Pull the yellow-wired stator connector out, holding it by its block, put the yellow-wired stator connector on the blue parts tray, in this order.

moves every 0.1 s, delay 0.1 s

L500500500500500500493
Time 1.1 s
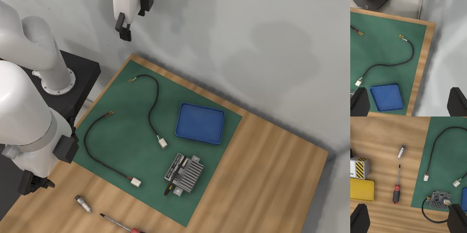C564 R450650294500600500533500594089e358620257 L479668398500600500533500594089e375626394

L503503491499500499500
L507508478498501497488
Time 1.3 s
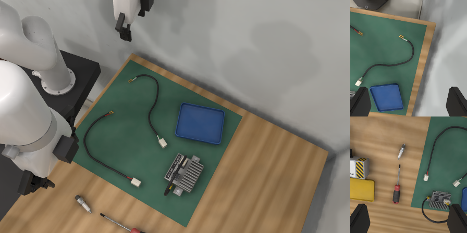C564 R450650294500600500533500594089e358620257 L479668398500600500533500594087e375626394

L510514462498502495500
L513518453497503493492
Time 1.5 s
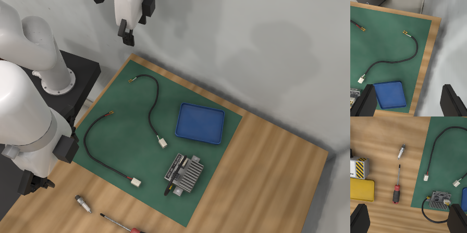C564 R450650294500600500533500594089e358620257 L481671392502600498534501594075e375626394

L515519448497503492500
L516520447496503492493
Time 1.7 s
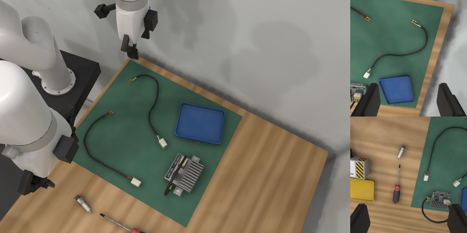C564 R450650294500600500533500594089e358620257 L485674383507600497536500593068e375626394

L515519446496503492500
L515519447495503492493
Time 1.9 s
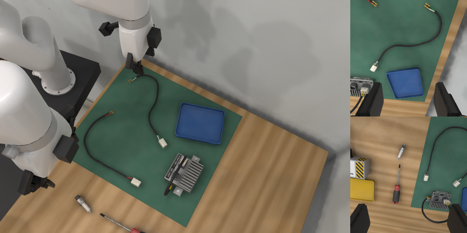C564 R450650294500600500533500594089e358620257 L488678372512599495538500593061e376626394

L515520446496503492500
L516520446496502493492
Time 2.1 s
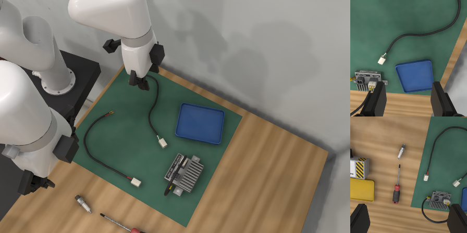C564 R450650295500600500533500594089e358620257 L491681365516598493539501592055e377625394

L516520446496502493500
L516520448496502493493e520496490
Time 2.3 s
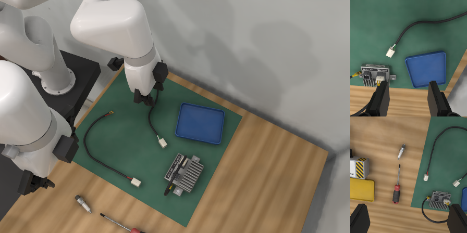C564 R450650294500600500533500594089e358620257 L495685354520598490541501591047e381624394

L516523449496503493500e519499483
L517525449496503492500e518501477
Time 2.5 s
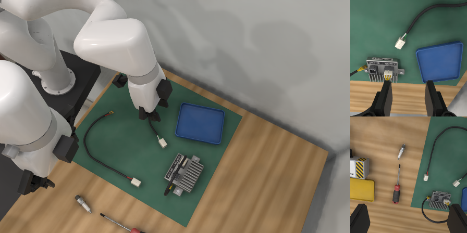C564 R450650295500600500533500594089e358620257 L499690341525596488542501591040e386623393

L519530454495503491500e520502478
L521536461494504489500e522502481
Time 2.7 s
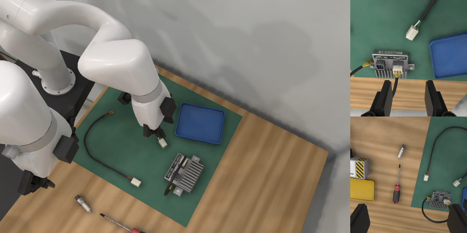C564 R451650294500600500533500594089e358620257 L503695332529594485544501590040e390623389

L520538473495503490500e520504481
L517534483496502492500e514506479
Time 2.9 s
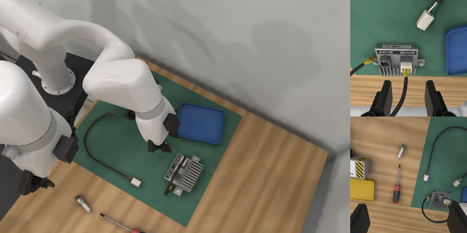C564 R451650294500600500533500594089e358620257 L508703325535592481547500588040e395623385

L511524490e507506482
L506513498e503503491
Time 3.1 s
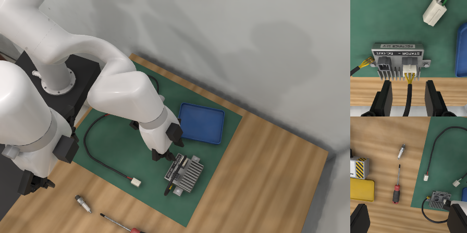C564 R450650294500600500533500594089e358620257 L511709321538590479548500588040e399624381

hold
hold
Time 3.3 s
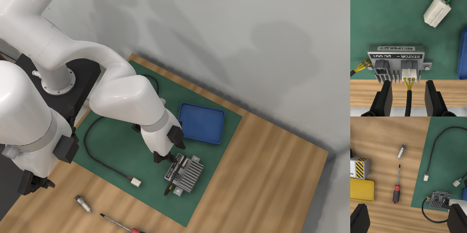C564 R450650294500600500533500594089e358620257 L512711321539590479548500588040e400625379

L501501499
L505510497e504504490
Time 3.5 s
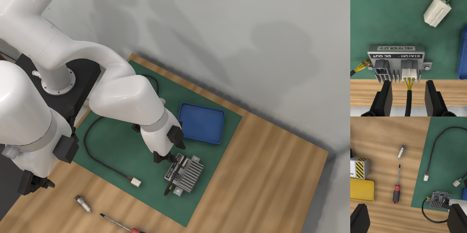C564 R450650294500600500533500594089e358620257 L512711321539589479548500588040e400625379

L509519495e506509480
L509522494e505512477
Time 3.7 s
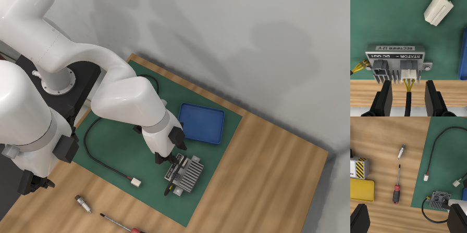C564 R450650295500600500533500594089e358620257 L513713321539589479548500588040e401626377

L508517496e503511480
L505510498e501507488
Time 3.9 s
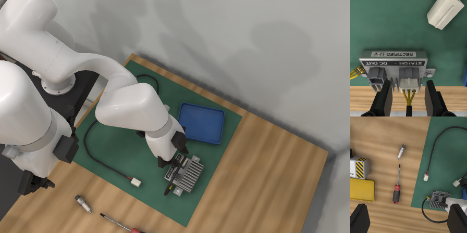C564 R451650294500600500533500594089e358620257 L515717320539590479548500588040e402628372

hold
hold
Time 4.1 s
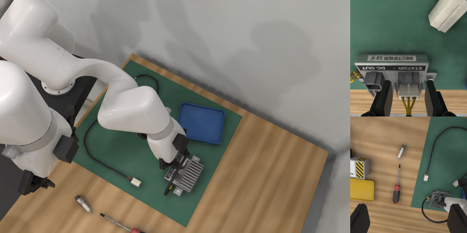C564 R451650294500600500533500594089e358620257 L516720319539589479548500588040e403630369

L500500500500500499460
hold
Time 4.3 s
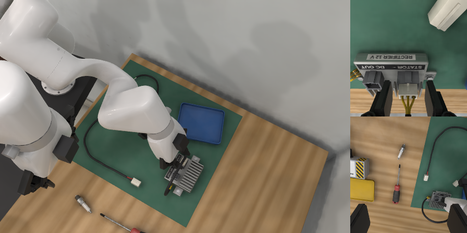C564 R450650294500600500533500594089e358620257 L516719320540589479548500588040e403630369

L500500500500500500500
L500500500
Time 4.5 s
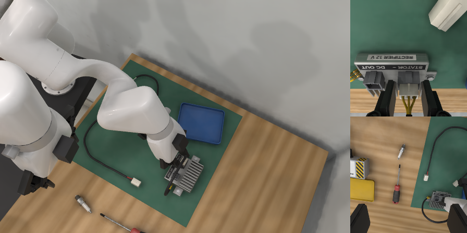C564 R450650294500600500533500594089e358620257 L516720319540589479548500588024e402630369

hold
hold
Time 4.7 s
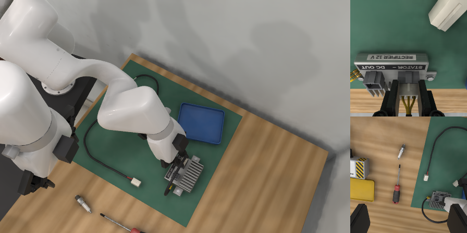C564 R450650294500600500533500594089e358620257 L516720319540589479548500588022e402630369

L500499500
L500496500
L501493499
L501492499
hold
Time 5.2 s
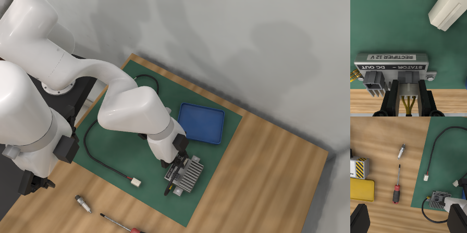C564 R451650294500600500533500594089e358620257 L516719319539589479548500588022e402630369

hold
hold
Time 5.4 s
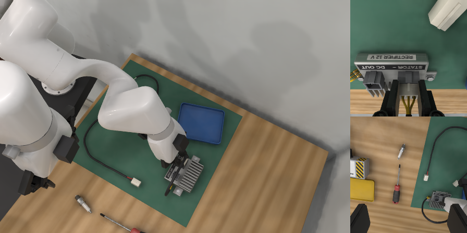C564 R451650294500600500533500594089e358620257 L516719319539590479548500588022e402630369

L500492499500500498500
L500491498503500497500
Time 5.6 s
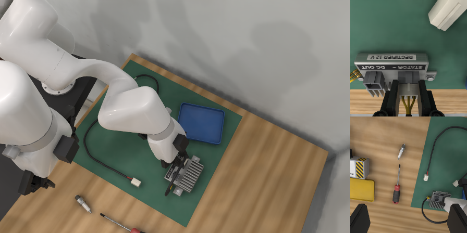C564 R451650294500600500533500594089e358620257 L516719319539590479548499588022e402630369

L500490499501500498500
L501490500494500503500
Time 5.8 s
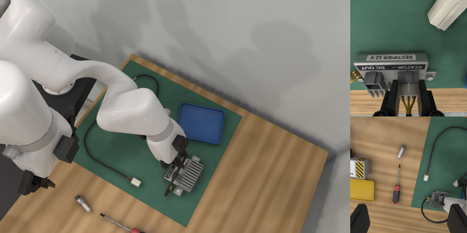C564 R451650294500600500533500594089e358620257 L516719319541590482548496588022e401631368

L501490501493500503500
L500490499502500497500
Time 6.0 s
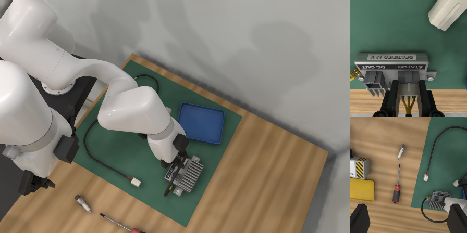C564 R451650295500600500533500594089e358620257 L516719320538590477548502588022e402630369

L500490498505500495500
L501490499496500501500
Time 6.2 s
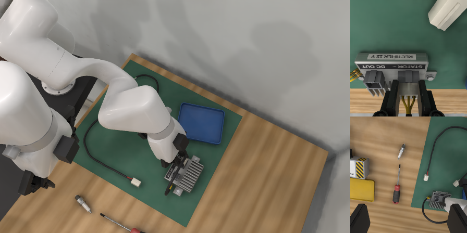C564 R451650294500600500533500594089e358620257 L516719319541589481548497588022e402630369

R500500501 L502490501493500504500
L501490499502500498500
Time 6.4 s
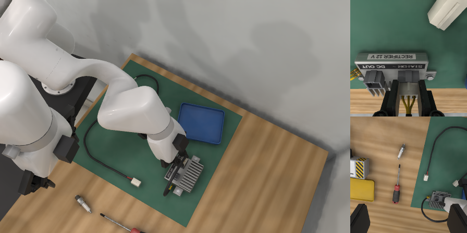C564 R451650295500600500533500594089e358620257 L516719319539590479548499588022e402630369

hold
L501491499496499500500
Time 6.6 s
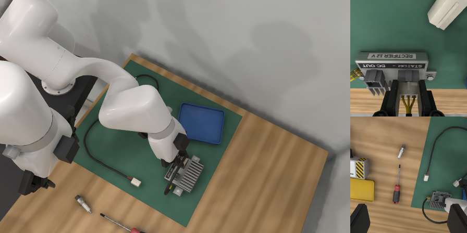C564 R450650294500600500533500594089e358620257 L516719319540590481548497588022e403630369

L502490501492500503500
L501490499502500497500
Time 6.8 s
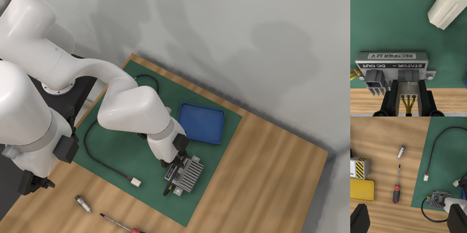C564 R451650295500600500533500594089e358620257 L516719320538589477548502588022e402630369

L500490497506500495500
L501490499496500501500
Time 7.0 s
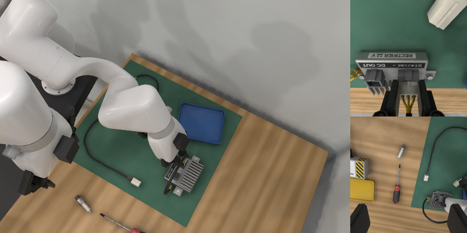C564 R450650294500600500533500594089e358620257 L516719319540590481548497588022e402630369

R500500501 L502490500492500503500
L501490499502500497500
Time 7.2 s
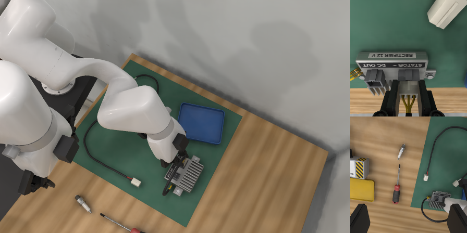C564 R451650295500600500533500594089e358620257 L516718320537590477548503588022e402630369

L500490497506499495500
L502490499496500501500
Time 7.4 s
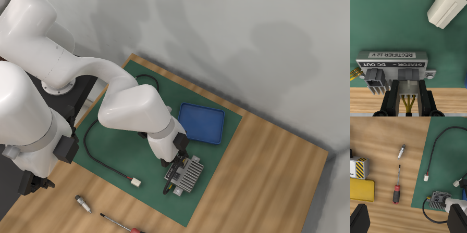C564 R450650294500600500533500594089e358620257 L516718320539590479548500588022e402630369

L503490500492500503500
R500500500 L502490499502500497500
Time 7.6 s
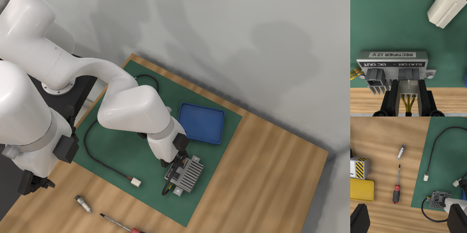C564 R451650295500600500533500594089e358620257 L516718320537590477548503588022e402630369

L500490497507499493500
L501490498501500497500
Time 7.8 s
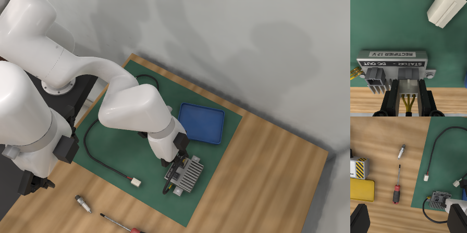C564 R451650294500600500533500594089e358620257 L516718319539590481548497588022e402630369

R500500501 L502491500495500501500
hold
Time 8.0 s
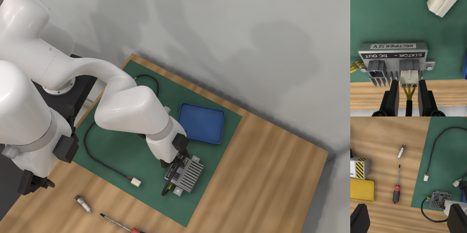C564 R450650295500600500533500594089e358620257 L516715319541589480548498588023e400631368

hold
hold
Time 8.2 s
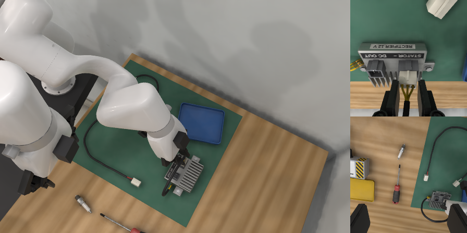C564 R450650294500600500533500594089e358620257 L516715319540589479548499588018e401630369

L500500500
hold
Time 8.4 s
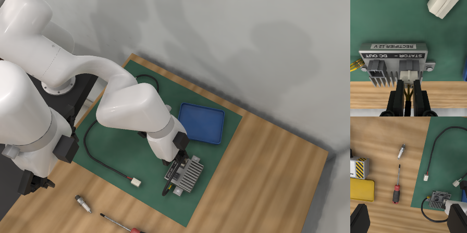C564 R450650295500600500533500594089e358620257 L516715319540589479548499588011e401630369

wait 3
L500500500500500500529
hold
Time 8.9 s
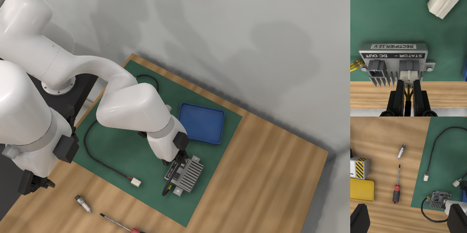C564 R451650295500600500533500594089e358620257 L516715319540589479548499588011e401630369

hold
hold
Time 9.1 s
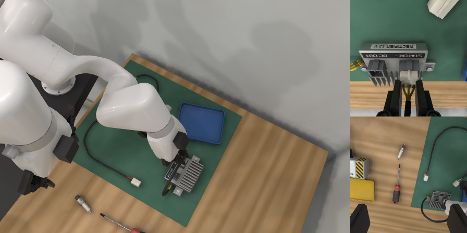C564 R451650295500600500533500594089e358620257 L516715319540589479548499588024e401630369

hold
L499504500
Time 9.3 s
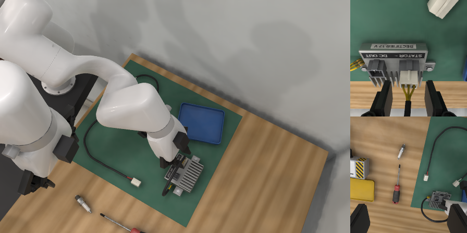C564 R451650295500600500533500594089e358620257 L516715319540589479548499588040e401630369

L499509501
L499512502
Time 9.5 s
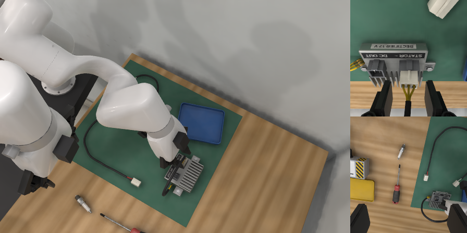C564 R450650295500600500533500594089e358620257 L516715319540589479548499588040e401630369

L500509501499500500500
L500505500
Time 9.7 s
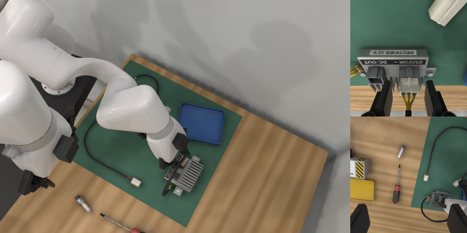C564 R451650295500600500533500594089e358620257 L516718319540589479548499588040e401630369

hold
hold
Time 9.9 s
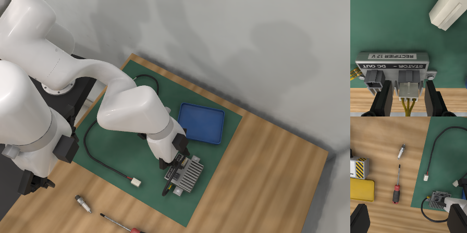C564 R451650295500600500533500594089e358620257 L516719319540589478548500588040e402630369

L500500500500500500460
hold
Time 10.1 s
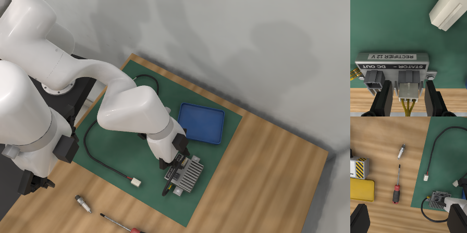C564 R450650295500600500533500594089e358620257 L516719319540589478548500588040e402630369

hold
hold
